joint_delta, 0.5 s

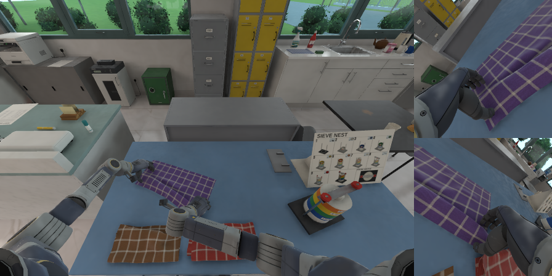R joints -20 23 -56 69 -18 -93 105, 389 48 815, 3 -1 -100, 85 -53 3, 48, tips 15 13 124, 21 76 125, 4 76 125, -13 77 122, -28 79 109. L joints 53 51 -83 43 94 -40 -60, 583 340 816, 3 -2 -100, -85 53 -4, 65, tips 15 -4 124, 21 -84 125, 4 -84 125, -13 -84 122, -28 -87 109. Torso joints 696. Base. Head 0 44. Camera 115 1 1561, 72 0 -70, 0 -100 0

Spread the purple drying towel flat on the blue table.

R493501500495501499506509t501495500i500505500m500505500r500505500l500505500 L512494502506495496494515t500508500i500492500m500492500r500493500l500494498 B500500500
